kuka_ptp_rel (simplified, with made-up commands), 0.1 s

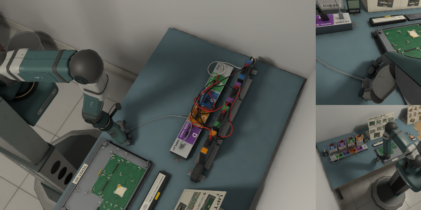R joints 77 63 134 -43 69, 174 -331 10, 58 -1 -82, -61 -67 -42, 13, tips 17 27 107, 17 67 108, 6 44 74. Torso joints 768. Base. Camera -239 -811 1431, 36 27 -89, 46 -88 -7

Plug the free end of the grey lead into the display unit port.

PTP_REL {A1 0.16, A2 -1.80, A3 0.98, A4 0.81, A5 -0.15}
GRIP(16.2)
